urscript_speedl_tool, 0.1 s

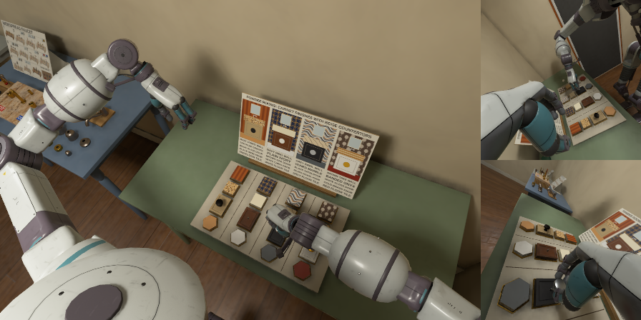R 9 1057 360, 0 100 0, -52 0 86, 18, tips 22 38 152, 33 78 154, 8 76 154. L -303 735 634, 0 100 0, -90 0 43, 46, tips 21 -24 153, 33 -91 155, 9 -91 154. Base. Camera 1143, -11 84 53, 99 13 0

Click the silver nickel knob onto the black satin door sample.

speedl(in_tool([0.007, 0.003, 0.006, 0.00, 0.00, 0.00]), a=5) # right
rq_move(248) # right
set_thumb([0.000, 0.000, 0.000]) # right
set_index([0.000, 0.000, 0.000]) # right
set_middle([0.000, 0.000, 0.000]) # right
speedl(in_tool([0.000, 0.000, 0.000, 0.00, 0.00, 0.00]), a=5) # left
rq_move(155) # left
set_thumb([0.000, 0.000, 0.000]) # left
set_index([0.000, 0.000, 0.000]) # left
set_middle([0.000, 0.000, 0.000]) # left
set_base([0.000, 0.000, 0.00])
